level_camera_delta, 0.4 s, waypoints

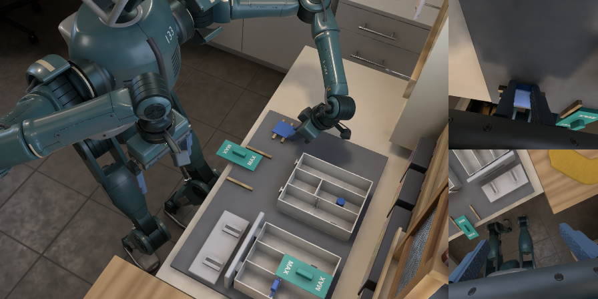R -115 765 512, 0 100 1, -68 1 -73, 110. L 214 1080 844, -42 87 27, -54 0 -84, 23. Base. Camera 1108, 0 81 59, 100 0 0

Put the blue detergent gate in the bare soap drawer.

R500500500 L504429434476498461477 B500500500
